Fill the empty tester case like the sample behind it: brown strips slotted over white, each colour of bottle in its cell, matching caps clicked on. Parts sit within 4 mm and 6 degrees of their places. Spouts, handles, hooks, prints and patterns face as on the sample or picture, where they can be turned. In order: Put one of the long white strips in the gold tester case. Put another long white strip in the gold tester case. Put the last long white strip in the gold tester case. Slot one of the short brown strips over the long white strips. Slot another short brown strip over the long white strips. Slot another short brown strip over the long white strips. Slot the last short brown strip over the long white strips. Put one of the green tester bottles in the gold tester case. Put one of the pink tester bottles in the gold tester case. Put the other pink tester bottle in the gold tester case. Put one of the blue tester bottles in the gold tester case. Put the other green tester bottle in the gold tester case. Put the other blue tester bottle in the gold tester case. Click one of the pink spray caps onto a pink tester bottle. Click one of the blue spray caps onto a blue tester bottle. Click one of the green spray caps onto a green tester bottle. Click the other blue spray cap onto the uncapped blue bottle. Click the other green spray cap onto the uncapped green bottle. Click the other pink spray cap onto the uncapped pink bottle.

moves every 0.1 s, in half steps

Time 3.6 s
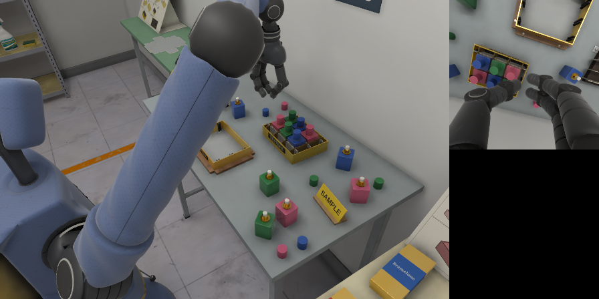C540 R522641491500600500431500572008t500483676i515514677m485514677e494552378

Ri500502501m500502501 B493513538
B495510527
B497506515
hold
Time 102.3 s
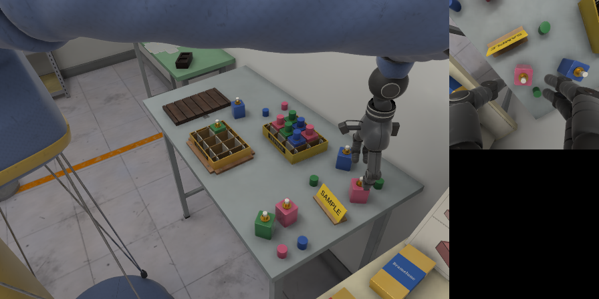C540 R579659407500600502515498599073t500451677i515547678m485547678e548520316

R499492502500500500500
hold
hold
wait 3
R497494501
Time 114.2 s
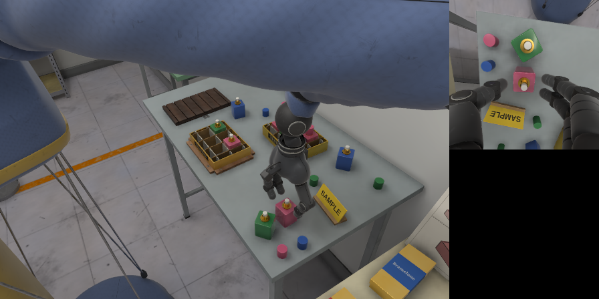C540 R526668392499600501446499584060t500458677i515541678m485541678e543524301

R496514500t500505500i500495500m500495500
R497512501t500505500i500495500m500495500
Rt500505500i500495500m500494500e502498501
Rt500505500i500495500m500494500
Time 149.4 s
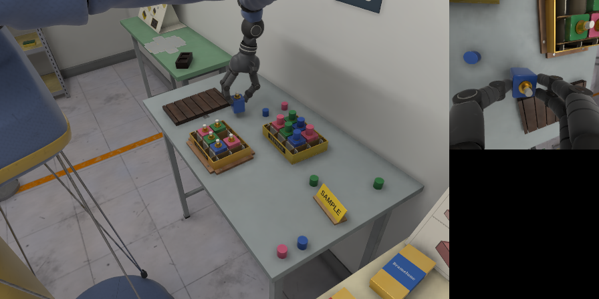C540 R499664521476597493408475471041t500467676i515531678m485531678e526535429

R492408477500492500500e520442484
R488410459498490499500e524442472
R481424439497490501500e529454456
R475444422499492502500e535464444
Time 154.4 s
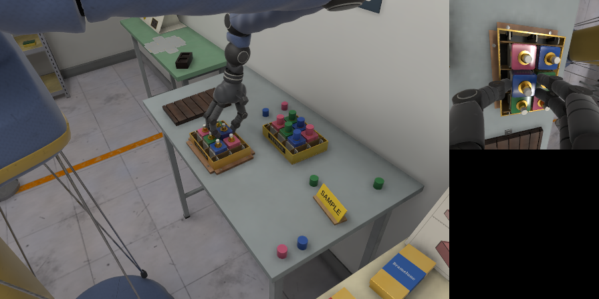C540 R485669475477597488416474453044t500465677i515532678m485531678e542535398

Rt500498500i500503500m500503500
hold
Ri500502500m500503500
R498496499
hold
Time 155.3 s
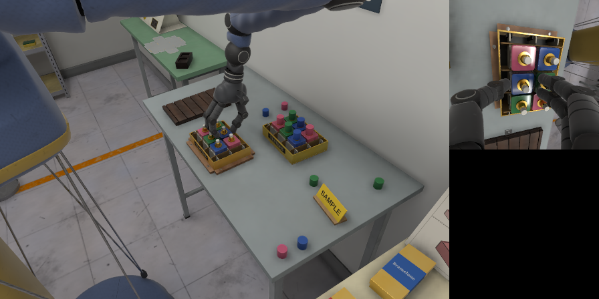C540 R486668475477597488416474453050t500463677i515535678m485536678e542534398

hold
R497476501m500499500
R498454499
R500440496500502500500
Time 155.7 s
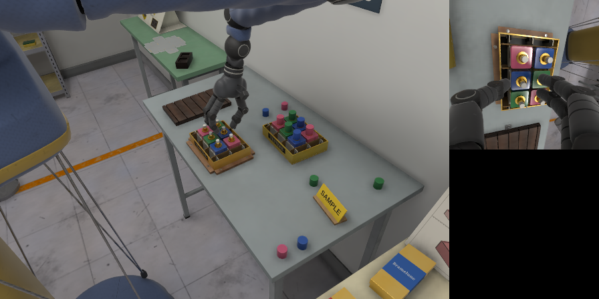C540 R486662475477597488415474453049t500463677i515535678m485535678e543532397

R501440487500506500500
R510456462501510498500
R520476435500514496500e523482426
R524492415500516496500e525488406
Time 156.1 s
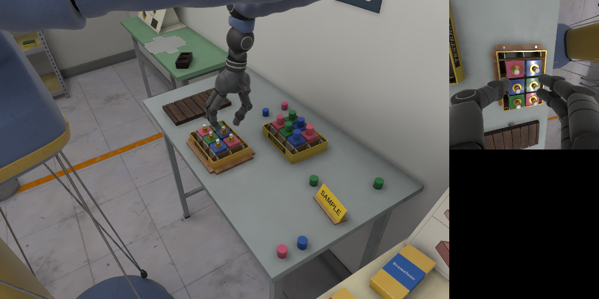C540 R489654464478597491411476461049t500463677i515535678m485535678e547526385

R527502405502518497500
R529508402502520497500
R528508404500520496500
R528510404498520495500e507504392
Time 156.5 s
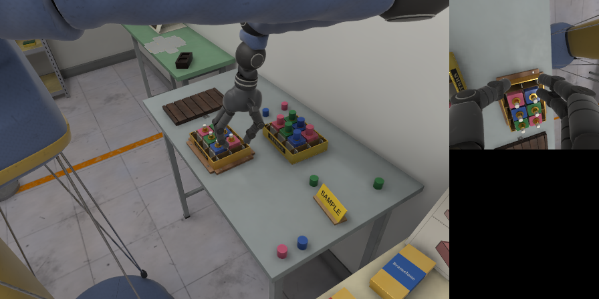C540 R496656442480598495405480474049t500463677i515535678m485535678e551527360

R528512404500518496500e503498387
R529512402501518494500e498500384
R527512401501520494500e491504383
R528510404500520496500e487500383
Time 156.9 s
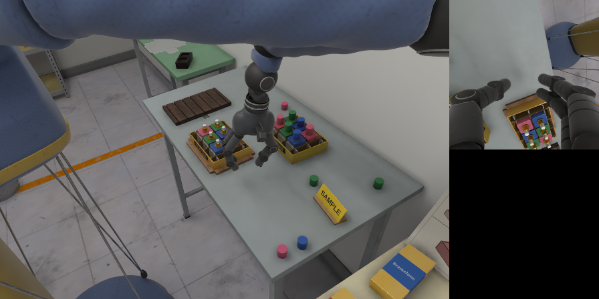C540 R503659421484599499402484489049t500463677i515535678m485535678e551526335

R529510402498520495500e482498387
R528510404498520495500e477500384
R528510404498520495500e471502388
R529510402498520495500e466496388
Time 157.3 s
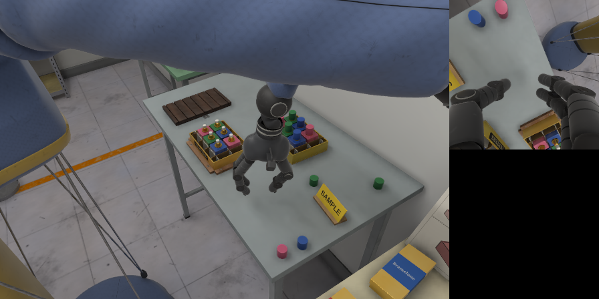C540 R510662399487599501401487505049t500463677i515535678m485535678e546526309

R529510402498518495500e462494387
R528510404498518495500e457496392
R527510405498520495500e454494401
R525510409498520495500
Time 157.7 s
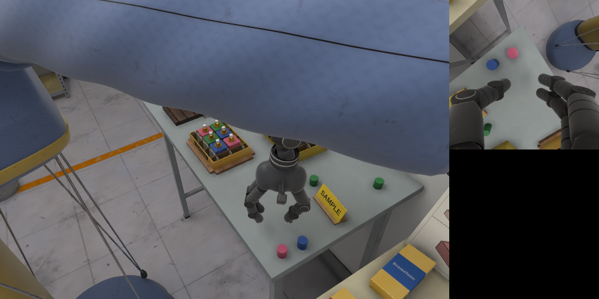C540 R517665377491600502402491519049t500463677i515535678m485535678e536525286

R523508417498516495500
R519506437498512495500
R512504458499508497500
R504500480498504499500
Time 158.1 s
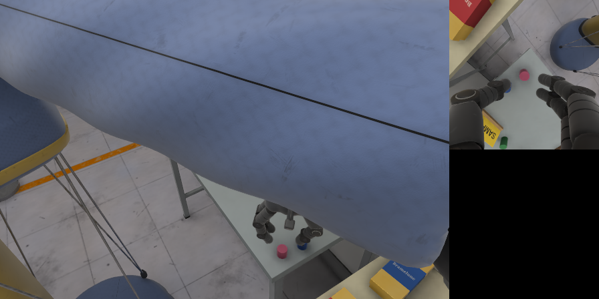C540 R521667364494600502404493528049t500463677i515535678m485535678e528524272

R500498496498502499500
hold
hold
hold
R497496498
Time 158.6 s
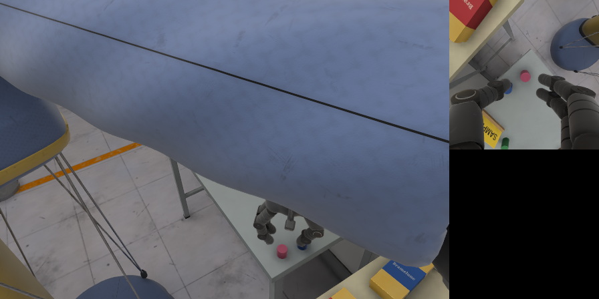C540 R521667364494600501404494528049t500463677i515535678m485535678e528524271

R496506500t500506500i500495500m500494500
R496524500
R496534500t500506500i500495500m500494500
R497534501t500506500i500495500m500494500
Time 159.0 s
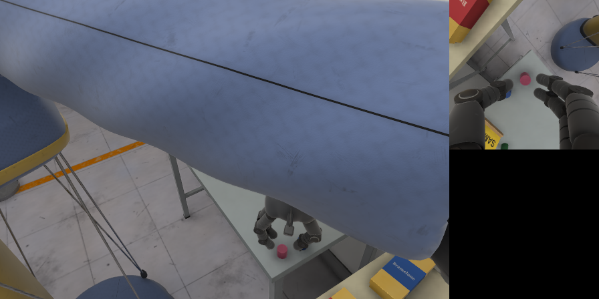C540 R521672364494600501404494528039t500469677i515531678m485530678e529525274

R497528501t500506500i500495500m500494500
R497522501503500499500t500506500i500495500m500494500
R496518500t500506500i500495500m500494500
R496514500t500506500i500495500m500494500
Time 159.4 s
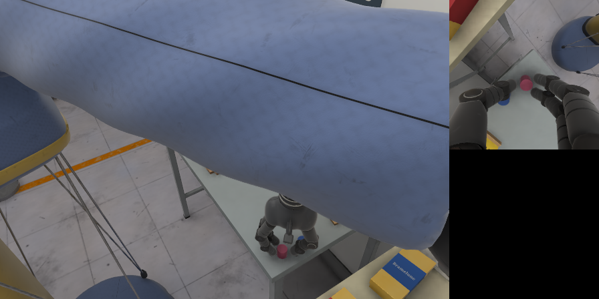C540 R521678364494600502404494528026t500476677i515526678m485523678e530527275

R497508501t500506500i500495500m500494500
Rt500506500i500495500m500494500
Rt500501500i500495500m500499500
Ri500495500
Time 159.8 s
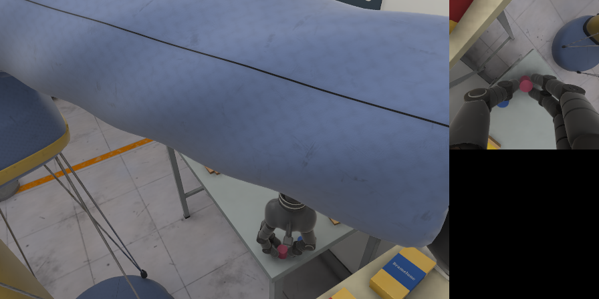C540 R521680364494600502404494528016t500481677i515520678m485519679e530528276

Ri500499500
Rt500512496i500495498m500491497
Rt500520492i500490495m500485494
Rt500520491i500488495m500484494
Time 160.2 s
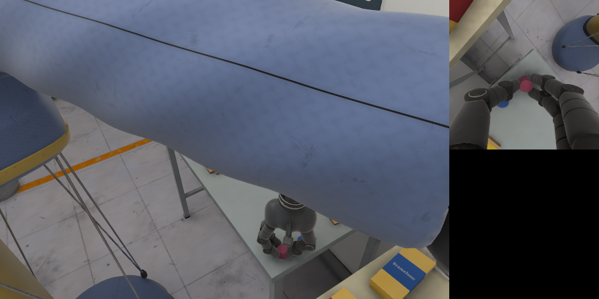C540 R521680364494600502404494528013t500483677i515519678m485518678e530528276

Rt500517492i500487495
R496498503m500484494
Rt500516493
hold
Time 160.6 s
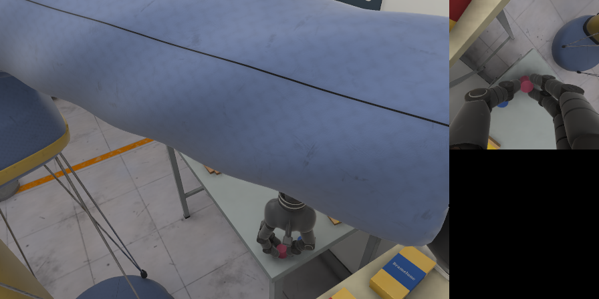C540 R521680364494600502404494528012t500484676i515518677m485518678e531528276

hold
R497474501e496490495
R495450504e492482486
R492430518e494480490
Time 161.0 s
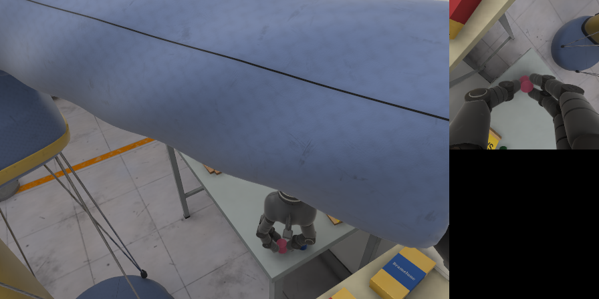C540 R520673365494600502404494528012t500484676i515518677m485518678e530526275

R487422536t500518492i500486495m500482493
R480432562t500521491i500484494m500480492
R474450584t500523489i500482493m500478491
R471470598
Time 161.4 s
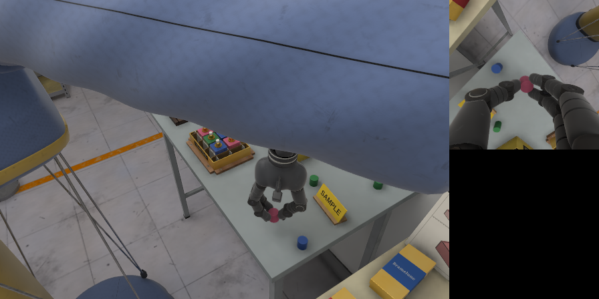C540 R516660380494600502404494528011t500484676i515518677m485518678e534523282

R468486603t500521491i500484494m500480492
R467492605t500516494i500488496m500484494e548504616
R466494602
R466492602t500516493
